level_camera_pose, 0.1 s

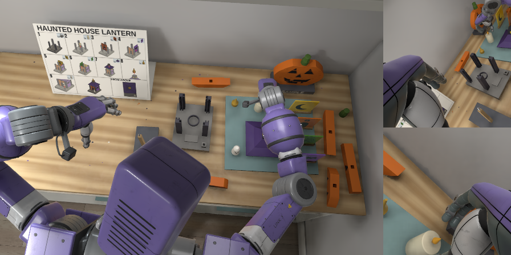R 274 1043 538, 18 98 -1, 6 0 100, 52, tips 15 13 124, 24 80 125, 6 80 125, -10 40 66. L -239 735 294, -1 100 0, -59 0 -80, 96, tips 15 12 123, 21 -106 124, 4 -106 125, -13 -107 122. Base. Camera 1146, 0 93 37, 100 0 0
R569761385518598499506500600052t500500500i500500500m500500500r500500500 L440684323499600500441500420096t500500500i500500500m500500500r500500500 B500500500

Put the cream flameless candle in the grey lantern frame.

R569762385518598499506500600053t500499500m501500500
